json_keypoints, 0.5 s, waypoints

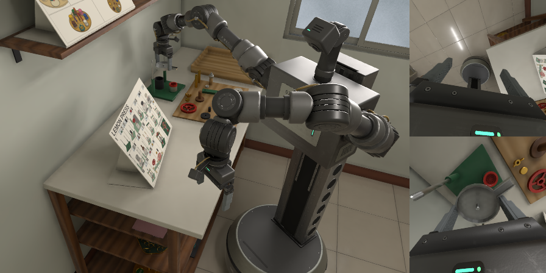R 195 -881 165, 0 1 -100, -17 99 1, 91. L 607 102 289, 0 0 -100, 0 -100 0, 110. Base. Camera 1032 586 1001, -49 -62 -62, -81 59 5
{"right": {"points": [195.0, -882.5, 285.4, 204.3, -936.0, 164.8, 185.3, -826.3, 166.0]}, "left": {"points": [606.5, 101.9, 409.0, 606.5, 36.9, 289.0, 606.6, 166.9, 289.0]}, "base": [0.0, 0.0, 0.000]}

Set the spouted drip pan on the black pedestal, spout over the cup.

{"right": {"points": [211.1, -911.1, 267.6, 219.5, -960.7, 147.5, 203.0, -860.7, 147.8]}, "left": {"points": [605.9, 102.2, 408.7, 605.9, 37.2, 288.7, 606.0, 167.2, 288.7]}, "base": [0.1, 0.0, 0.001]}
